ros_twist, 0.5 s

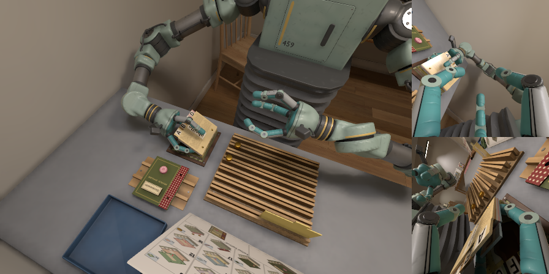R 442 -186 59, -7 97 -25, 1 -25 -97, 65, tips 0 -41 147, 35 20 147, -35 21 147. L 383 -47 216, 6 -100 -2, 0 -2 100, 65, tips 0 40 147, 35 -20 147, -35 -20 147. Base. Camera 770 4 588, -53 -26 -81, -47 88 2

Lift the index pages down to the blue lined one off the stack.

right_twist: {linear: {x: 0.001, y: -0.003, z: 0.022}, angular: {x: 0.12, y: 0.03, z: 0.00}}
right_gripper: {position: 0.064}
right_thumb: {thumb_x: 0.000, thumb_y: 0.000, thumb_z: 0.000}
right_index: {index_x: 0.000, index_y: -0.001, index_z: -0.002}
right_middle: {middle_x: 0.000, middle_y: 0.000, middle_z: 0.000}
left_twist: {linear: {x: 0.000, y: 0.000, z: 0.000}, angular: {x: 0.00, y: 0.00, z: 0.00}}
left_gripper: {position: 0.065}
left_thumb: {thumb_x: 0.000, thumb_y: 0.000, thumb_z: 0.000}
left_index: {index_x: 0.000, index_y: 0.000, index_z: 0.000}
left_middle: {middle_x: 0.000, middle_y: 0.000, middle_z: 0.000}
cmd_vel: {linear: {x: 0.000, y: 0.000}, angular: {z: 0.000}}
